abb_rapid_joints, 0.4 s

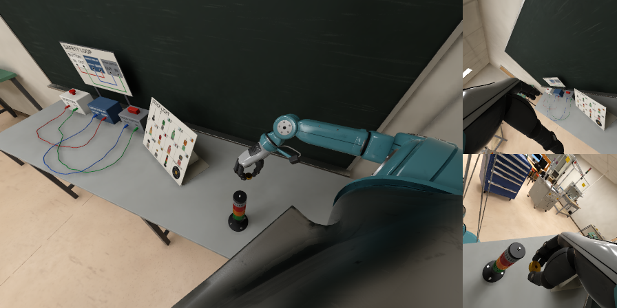R joints -4 63 -13 108 87 -56 -51, 339 -329 285, 1 0 -100, 47 89 0, 19, tips 15 28 124, 24 62 125, 7 63 125. L joints 159 -25 -81 11 93 -107 38, 343 -67 979, 21 -1 -98, -98 0 -21, 96, tips 15 12 123, 21 -106 124, 4 -106 125. Torso joints 572. Base. Camera 76 -48 827, 52 -41 -75, -61 -79 0
T_ROB_R: MoveAbsJ [-4.3,63.3,-12.8,108.1,86.5,-55.9,-50.6], vmax, fine, tool0;
T_ROB_R: g_MoveTo 19.5;
T_ROB_R: Set_thumb [14.9,28.0,124.4];
T_ROB_R: Set_index [24.0,62.4,125.0];
T_ROB_R: Set_middle [6.9,62.6,125.5];
T_ROB_L: MoveAbsJ [159.1,-24.5,-80.9,11.1,93.2,-107.1,37.8], vmax, fine, tool0;
T_ROB_L: g_MoveTo 96.0;
T_ROB_L: Set_thumb [15.2,12.0,123.1];
T_ROB_L: Set_index [21.2,-105.7,124.2];
T_ROB_L: Set_middle [4.1,-106.2,125.3];
Set_torso [572.4];
Set_base [0.0,0.0,0.0];

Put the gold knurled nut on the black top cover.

T_ROB_R: MoveAbsJ [0.3,58.5,-20.7,112.0,82.2,-60.4,-54.3], vmax, fine, tool0;
T_ROB_R: g_MoveTo 4.6;
T_ROB_R: Set_thumb [16.0,35.1,122.5];
T_ROB_R: Set_index [23.2,58.0,124.4];
T_ROB_R: Set_middle [6.9,61.2,125.1];
T_ROB_L: MoveAbsJ [159.1,-24.6,-80.9,11.0,93.2,-107.1,37.8], vmax, fine, tool0;
Set_base [-0.1,-0.1,0.0];
